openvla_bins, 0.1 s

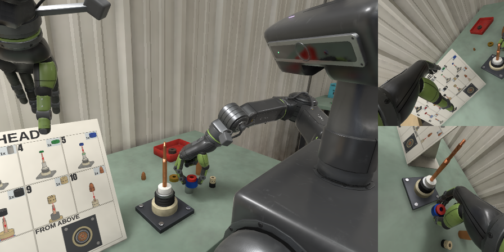R 8 159 674, -4 95 30, -99 -8 13, 31, tips 15 23 124, 24 68 126, 6 69 125, -10 43 56, -22 42 51. L -242 -17 389, -5 95 31, 42 30 -86, 96, tips 15 12 123, 21 -106 124, 4 -106 125, -13 -107 122, -28 -104 102. Base. Camera 429, 3 -95 -30

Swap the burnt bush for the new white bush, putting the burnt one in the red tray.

128 130 129 128 127 128 42 127 128 128 128 128 128 128 128 128 128 128 128 128 128 128 128 128 128 128 128 128 255 128 128 128 128 128 128 128 128 128 128 128 128 128 128 128 128 128 128
